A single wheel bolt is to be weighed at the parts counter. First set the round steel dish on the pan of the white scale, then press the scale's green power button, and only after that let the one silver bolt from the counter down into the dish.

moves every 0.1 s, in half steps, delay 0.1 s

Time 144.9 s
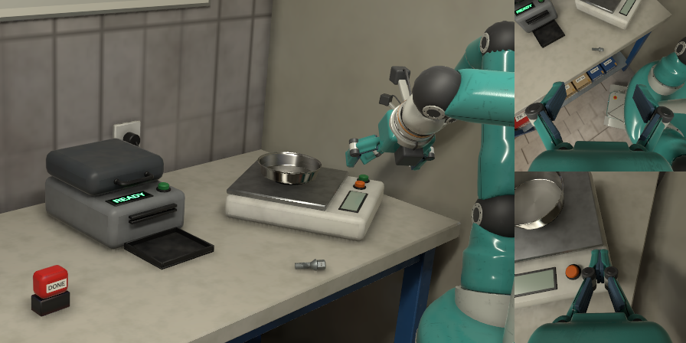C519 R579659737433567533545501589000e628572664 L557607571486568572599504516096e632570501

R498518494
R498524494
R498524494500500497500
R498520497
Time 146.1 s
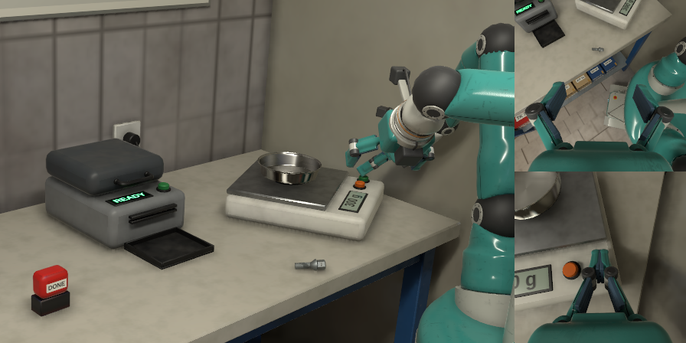C519 R578664735434568533545500589000e628573666 L557607571486568572599504516096e632570501

R468428469512496506540
R448444446509496506540
R434472429504496502540
R431490419500494500540
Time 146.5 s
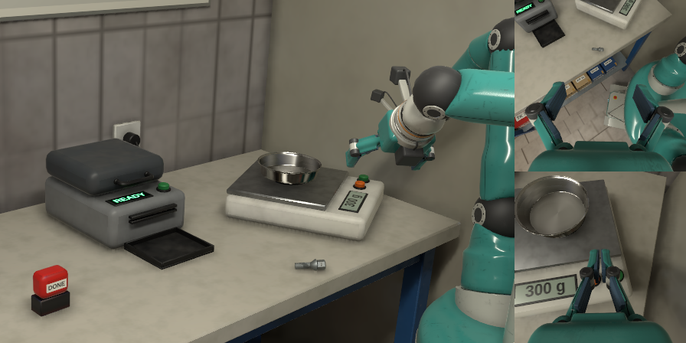C519 R568653724431564536543495590013e631569654 L557607571485568572599504516096e632570501

R435498414497494500535
R440502408494492499500
R445502404493490498500
R451502402494488495500
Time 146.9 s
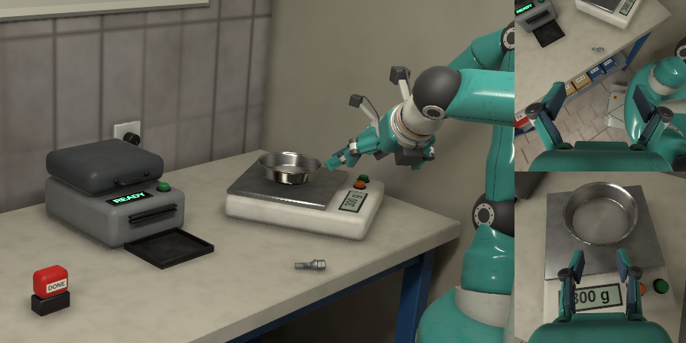C519 R554653705431566530538497593048e635568651 L557607571485568572599504516096e632570501

R459502399494486495500
R464502395494484495500
R468504395494482492500
R475506394495482489500
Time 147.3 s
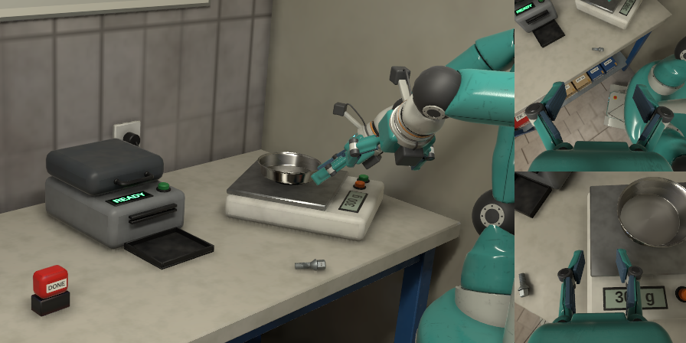C519 R546654682432570520527499596048e639569652 L557607571485568572599504516096e632570501

R482506394493480488500
R488512392494478485500
R493518391495478479500
R498530395497478475500
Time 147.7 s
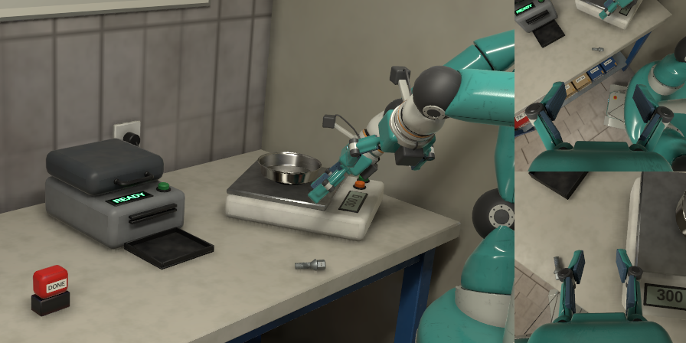C519 R544656659439579508513500599048e638570656 L557607571485568572599504516096e632570501

R501538400497476472500
R502542414497478472500
R504542430500482476500
R505536452500486483500
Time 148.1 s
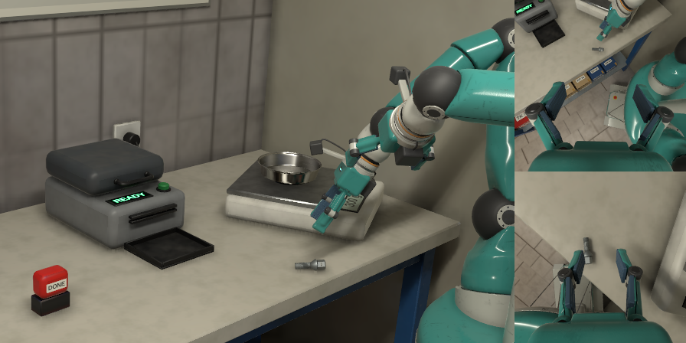C519 R544664642453588500499499600048e629570658 L557607571485568572599504517096e632570501

R503526470497490490500
R502512486499494496500
hold
hold
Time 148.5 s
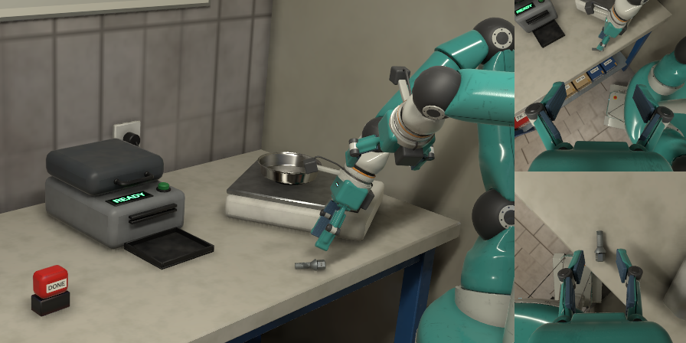C519 R545669637460592498493499600048e621570658 L557607571485568572599504516096e632570501

hold
R497514500
R494532499498500501500
R493544500
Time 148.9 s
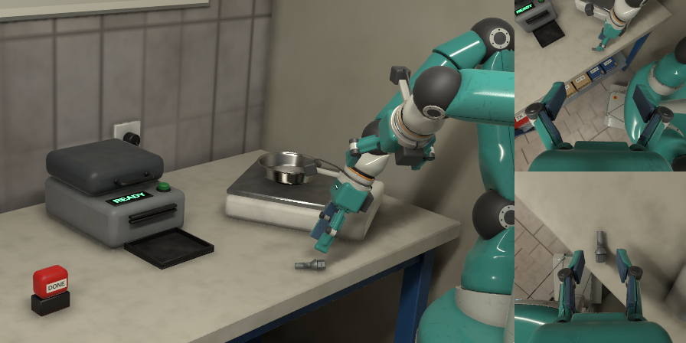C519 R544671636460591497493500600048e619570658 L557607571485568572599504516096e632570501

R493546500498500501460
R496538501498500501460
R497524500500500500460
R499510498500500500460
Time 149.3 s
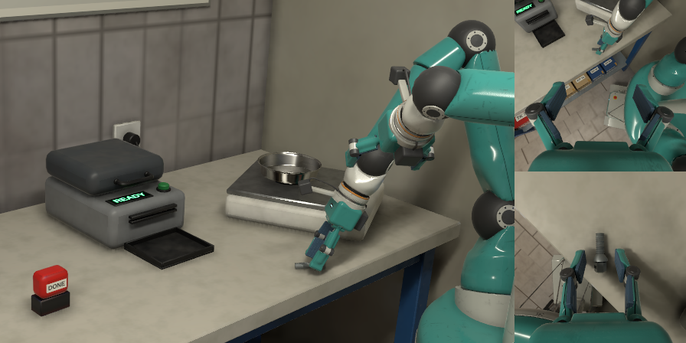C519 R543681636459591496492501600039e610572658 L557607571485568572599504516096e632570501

R500500500500500500467
hold
hold
R500498500
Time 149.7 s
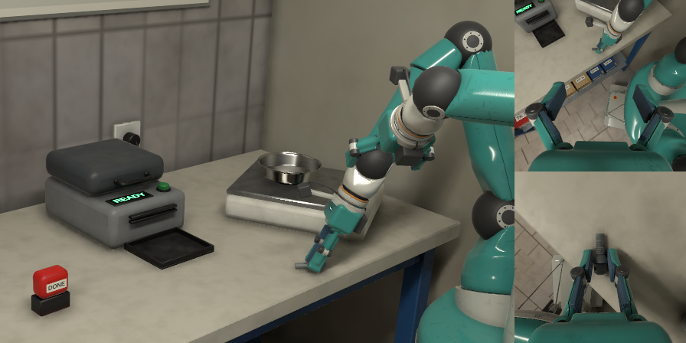C519 R543682636459591496493501600022e608573658 L557607571486568572599504516096e632570501

hold
hold
R500492500
R500482500
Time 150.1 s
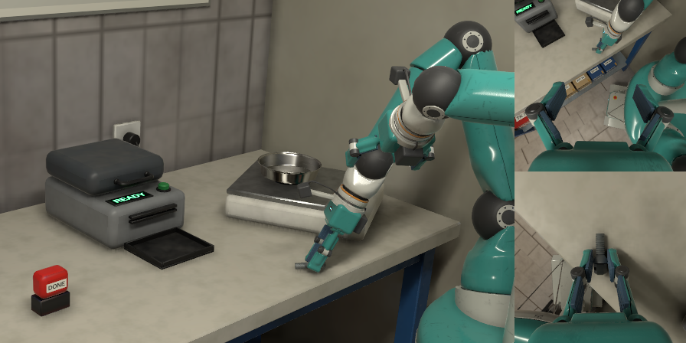C519 R543682636459591496493501600022e608573658 L557607571486568572599504516096e632570501

R500468500
R501454502
R500436503500502500500
R500422503
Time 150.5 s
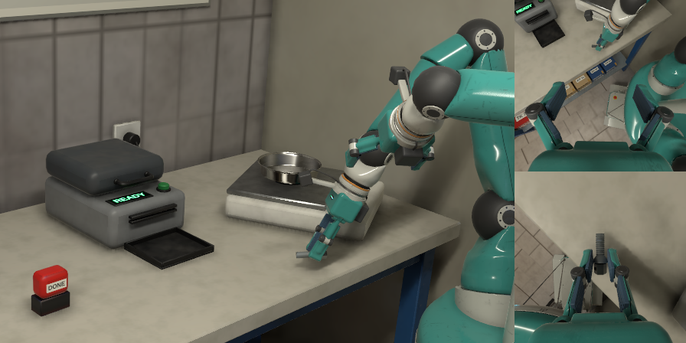C519 R543672637459591497493501600022e617571658 L557607571486568572599504516096e632570501

R499412516501510504500
R496406535503518508500
R493418562504526509500
R488440585504530512500
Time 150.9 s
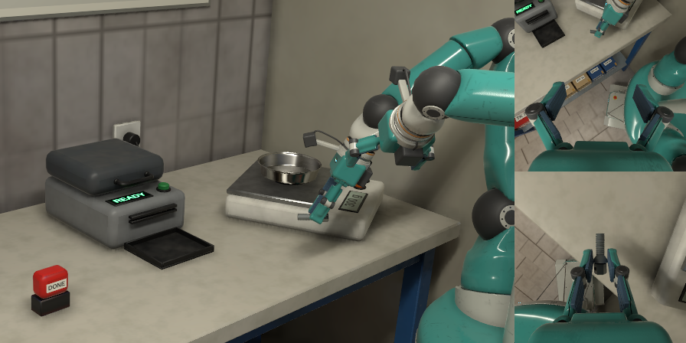C519 R542653644455589503505499600022e631570658 L557607571486568572599504516096e632570501

R485464602505532514500
R486480609507532512500
R487486611507532512500
R487488611508532514500
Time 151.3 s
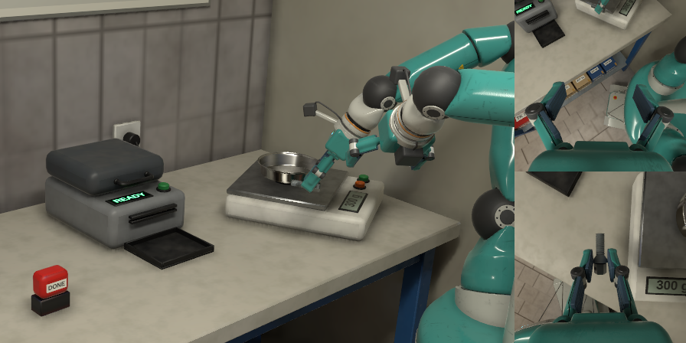C519 R539648667449584517528498596022e634570657 L557607571486568572599504516096e632570501

R486490614508532514500
R488492613507532512500
R487492611507532512500
R487492611505532514500
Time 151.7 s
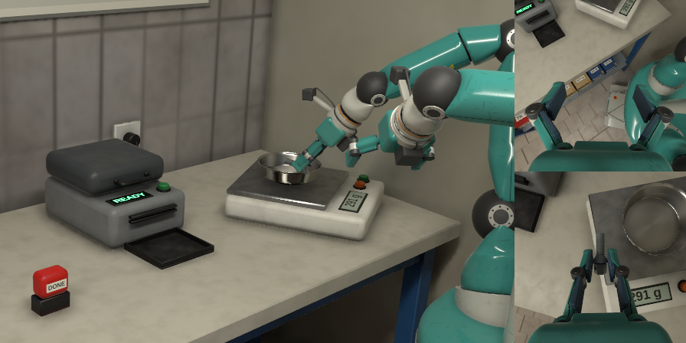C519 R536647691447578533550498586022e630570658 L557607571485568572599504516096e632570501

R485496612505532514500
R487502611507530512500
R489510597505524511500
R490516581505518506500
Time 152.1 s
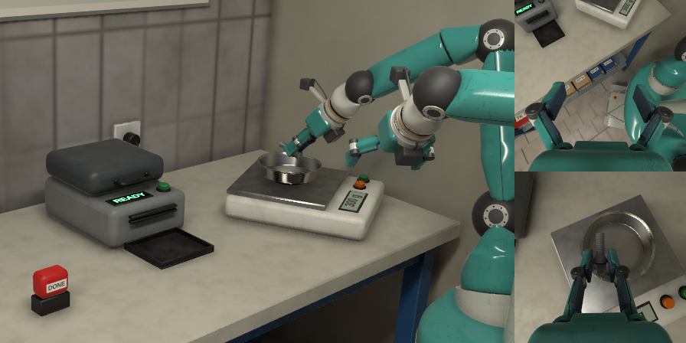C519 R533648714449573546567500574022e622572662 L557607571485568572599504516096e632570501

R494518556502510503500
R495516534
R499510516501500502500
hold
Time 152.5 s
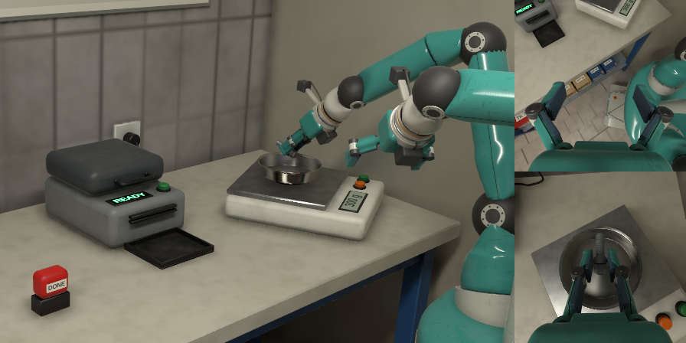C519 R532651723450571549571501571022e617574665 L557607571486568572599504516096e632570501

hold
hold
R500508500
R500518500
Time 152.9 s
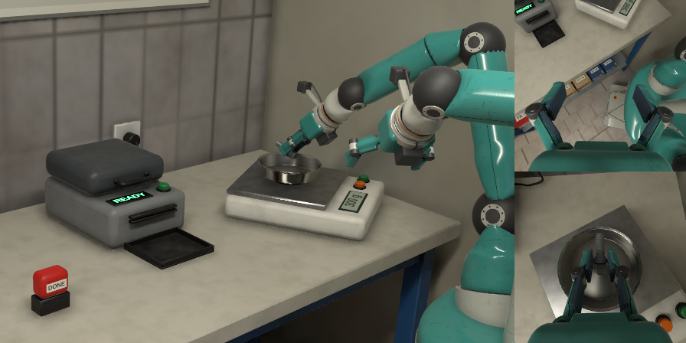C519 R532652723450571549571501571022e617574666 L557607571486568572599504516096e632570501

R500528500
R500530500
R502524499
R502518499
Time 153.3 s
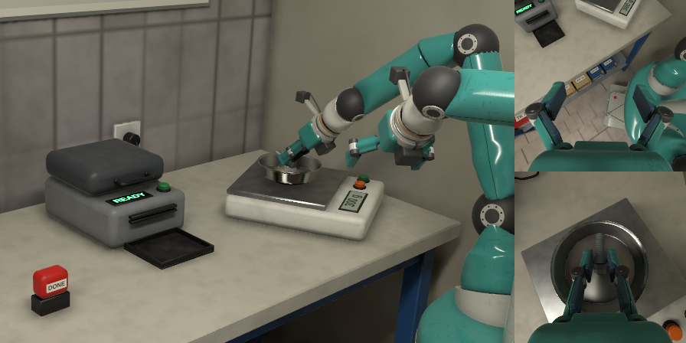C519 R532658723450571549570501571022e614576668 L557607571486568572599504516096e632570501

R500514500
R500512500500500500526
hold
hold
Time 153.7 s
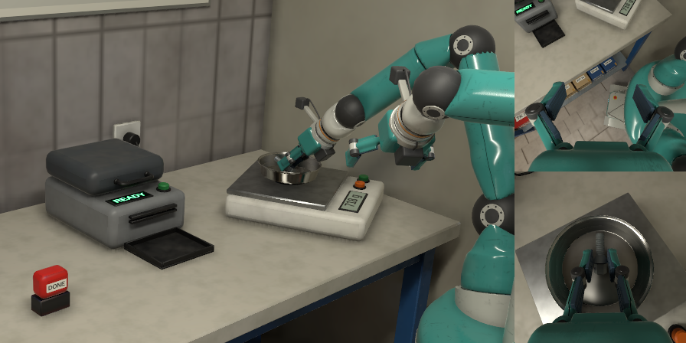C519 R532661723450571549570501571022e613576669 L557607571486568572599504516096e632570501

hold
hold
hold
hold
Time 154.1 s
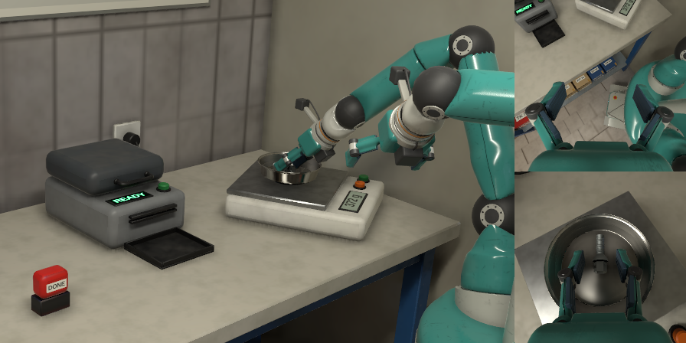C519 R532661722450571549570501571048e613576669 L557607571486568572599504516096e632570501

hold
R506482495
R513466488
R524446478
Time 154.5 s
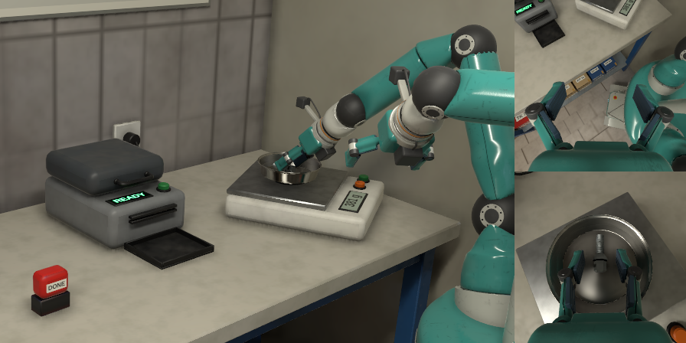C519 R533658721450571549571501571048e616575667 L557607571486568572599504516096e632570501

R534432468500500500540
R544424458500500500540
R549426452500500500540
R549434452499500498540
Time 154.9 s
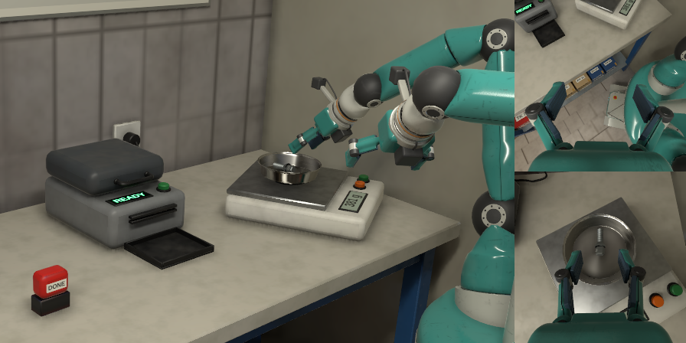C519 R542643713449571550571501571066e630570658 L557607571486568572599504516096e632570501

R544444455499500498530
R532460466
R522476479
R510488490
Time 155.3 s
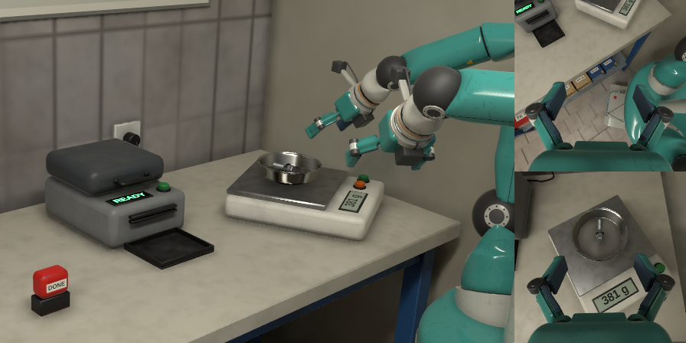C519 R549634706450571550571501571095e640569652 L557607571486568572599504516096e632570501

hold
hold
hold
hold
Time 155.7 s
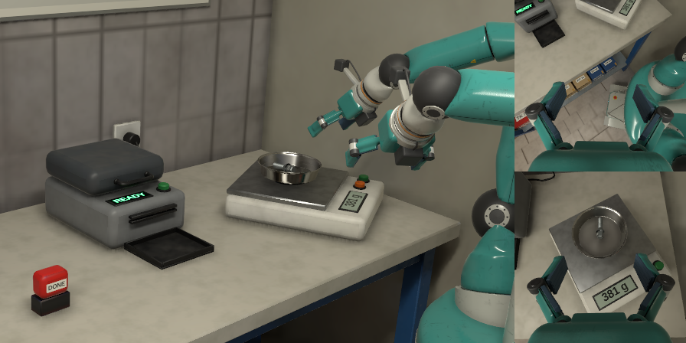C519 R550634705450571549571500571095e642569652 L557607571486568572599504516096e632570501

hold
hold
hold
hold
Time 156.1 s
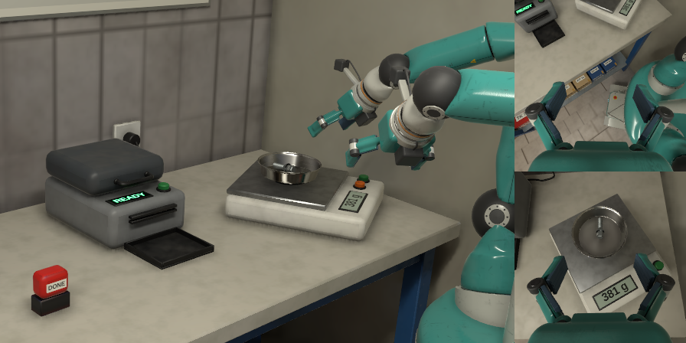C519 R550634705450571549571500571095e642569652 L557607571486568572599504516096e632570501

hold
hold
hold
hold
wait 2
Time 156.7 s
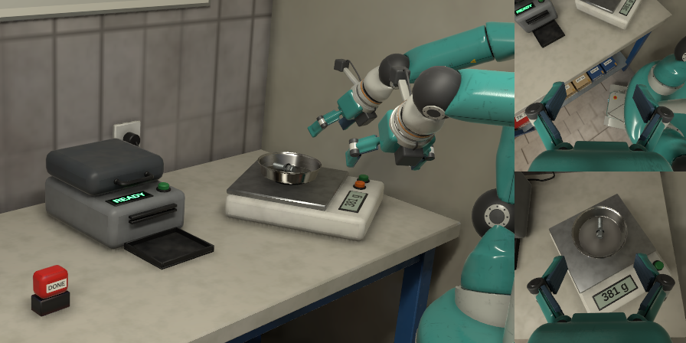C519 R550634705450571549571500571095e642569652 L557607571486568572599504516096e632570501

hold
hold
hold
hold
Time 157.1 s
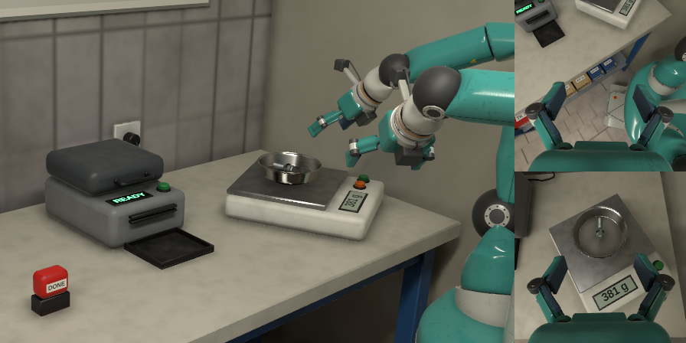C519 R550634705450571549571500571095e642569652 L557607571486568572599504516096e632570501

done
